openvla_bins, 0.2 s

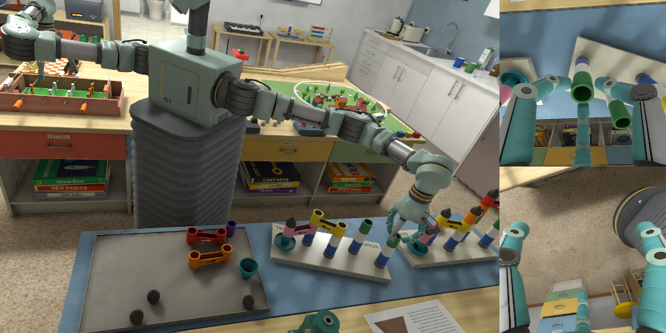R -789 -385 1278, -17 81 55, 85 41 -33, 142, tips 0 -82 147, 71 41 147, -71 41 147. L 441 208 960, -17 82 55, -74 26 -62, 37, tips 0 27 145, 23 -12 145, -23 -12 145. Base. Camera 777, 17 -82 -55

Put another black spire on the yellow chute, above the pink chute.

128 128 128 128 128 128 255 128 128 128 128 128 128 128 128 128 123 106 109 128 128 128 74 128 130 129 129 127 129 127 127 128 128 128 128
